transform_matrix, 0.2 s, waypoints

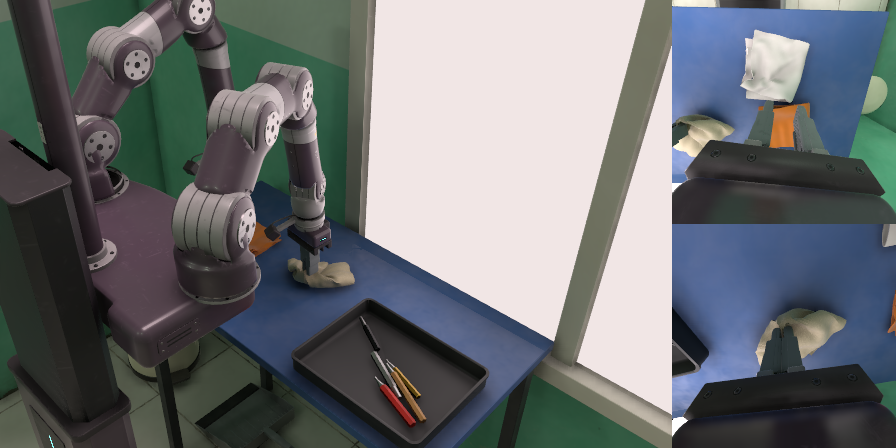R 419 -29 52, 3 0 -100, 10 100 0, 4. L 348 196 131, -17 0 -99, 16 99 -2, 30. Base. Camera -444 -913 1041, 60 56 -58, 69 -72 1
right matrix: -0.995 0.096 0.031 0.419 0.096 0.995 0.001 -0.029 -0.031 0.004 -1.000 0.052; gripper: 0.004
left matrix: -0.973 0.159 -0.167 0.348 0.161 0.987 0.005 0.196 0.166 -0.022 -0.986 0.131; gripper: 0.030
base: 0.000 0.000 0.000

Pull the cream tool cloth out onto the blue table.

right matrix: -0.995 0.098 0.014 0.402 0.098 0.995 0.000 -0.029 -0.014 0.002 -1.000 0.028; gripper: 0.000
left matrix: -0.972 0.159 -0.175 0.348 0.161 0.987 0.005 0.196 0.173 -0.023 -0.985 0.130
